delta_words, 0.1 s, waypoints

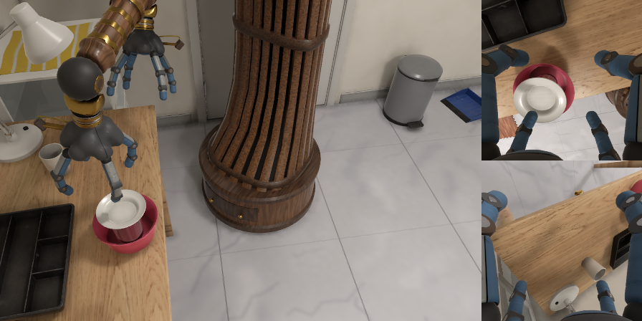R -306 748 1008, -8 87 -49, -72 -39 -58, 195, tips 0 -110 179, 109 0 179, 0 109 179, -109 0 179. L -344 720 628, -14 99 1, -64 -9 76, 133, tips 0 76 179, 76 0 179, 0 -76 179, -77 0 179. Camera 897, 0 73 68, 100 0 0

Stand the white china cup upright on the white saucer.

R right 1 near 1 tipaway 1t500500500i500500500m500501500r500500500 L left 49 away 53 tipaway 1 tipleft 8 close 26t500486500i486499500m500514500r514500500
